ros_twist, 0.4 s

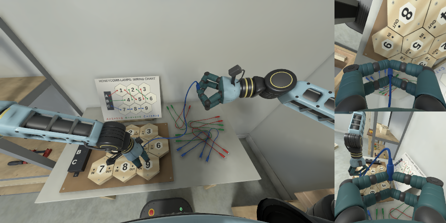R 434 -132 422, 29 91 -29, 93 -20 30, 5, tips 19 -10 108, 19 11 108, -19 5 107, -19 -5 107. L 332 92 169, 11 -20 -97, 86 51 0, 0, tips 19 4 110, 19 -6 110, -19 -9 108, -19 9 108. Base. Head -5 48. Camera 131 -8 671, 67 -6 -74, -9 -100 0

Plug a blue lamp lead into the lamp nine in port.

right_twist: {linear: {x: 0.034, y: -0.038, z: -0.254}, angular: {x: 0.01, y: 0.00, z: -0.01}}
right_gripper: {position: 0.000}
right_thumb: {thumb_x: 0.000, thumb_y: 0.000, thumb_z: 0.000}
right_index: {index_x: 0.000, index_y: 0.000, index_z: 0.000}
right_middle: {middle_x: 0.000, middle_y: 0.000, middle_z: 0.000}
right_ring: {ring_x: 0.000, ring_y: 0.000, ring_z: 0.000}
left_twist: {linear: {x: -0.024, y: 0.050, z: -0.134}, angular: {x: 0.00, y: 0.00, z: 0.41}}
left_gripper: {position: 0.000}
left_thumb: {thumb_x: 0.000, thumb_y: 0.000, thumb_z: 0.000}
left_index: {index_x: 0.000, index_y: 0.000, index_z: 0.000}
left_middle: {middle_x: 0.000, middle_y: 0.000, middle_z: 0.000}
left_ring: {ring_x: 0.000, ring_y: 0.000, ring_z: 0.000}
cmd_vel: {linear: {x: 0.000, y: 0.000}, angular: {z: 0.000}}
head: {pan: 0.00, tilt: 0.00}
